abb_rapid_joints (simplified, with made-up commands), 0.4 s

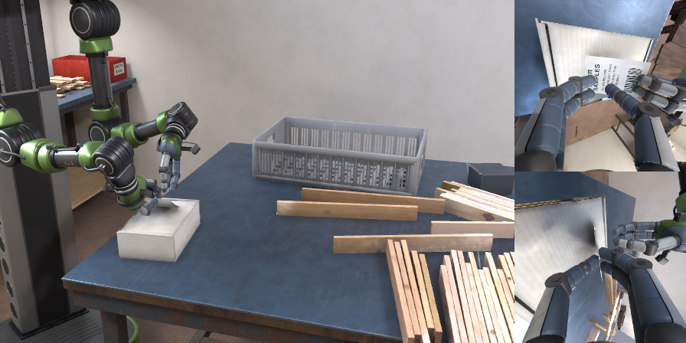R joints -18 34 67 21 -100 -100, 563 104 140, -43 76 -49, -31 39 87, 0, tips 0 -8 145, 12 5 146, -12 5 146. L joints 17 -5 118 63 -80 119, 509 180 140, 30 -40 -87, 53 -69 50, 13, tips 0 16 146, 12 -15 147, -12 -15 147. Torso joints 639. Base. Camera 1781 -607 717, -70 63 -34, 67 74 -1
T_ROB_R: MoveAbsJ [-18.2,33.6,66.6,21.3,-100.4,-100.3], v10, fine, tool0;
T_ROB_R: g_MoveTo 0.0;
T_ROB_R: Set_thumb [0.0,-8.3,144.7];
T_ROB_R: Set_index [11.5,5.0,145.7];
T_ROB_R: Set_middle [-11.5,5.1,146.0];
T_ROB_L: MoveAbsJ [16.6,-5.0,117.5,63.0,-79.7,118.8], v10, fine, tool0;
T_ROB_L: g_MoveTo 13.3;
T_ROB_L: Set_thumb [0.0,15.6,145.7];
T_ROB_L: Set_index [11.5,-14.9,146.8];
T_ROB_L: Set_middle [-11.5,-14.7,146.8];
Set_torso [638.6];
Set_base [0.0,0.0,0.0];

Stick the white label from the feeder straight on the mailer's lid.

T_ROB_R: MoveAbsJ [-21.4,31.7,71.0,7.7,-98.3,-99.9], v150, fine, tool0;
T_ROB_R: Set_thumb [0.0,-3.7,142.7];
T_ROB_R: Set_index [11.5,-0.8,142.9];
T_ROB_R: Set_middle [-11.5,-1.4,143.1];
T_ROB_L: MoveAbsJ [12.8,-4.6,112.6,62.3,-74.4,116.3], v100, fine, tool0;
T_ROB_L: g_MoveTo 13.1;
T_ROB_L: Set_thumb [0.0,15.2,145.9];
T_ROB_L: Set_index [11.5,-14.8,146.8];
T_ROB_L: Set_middle [-11.5,-14.1,147.1];
Set_base [0.0,0.1,0.0];
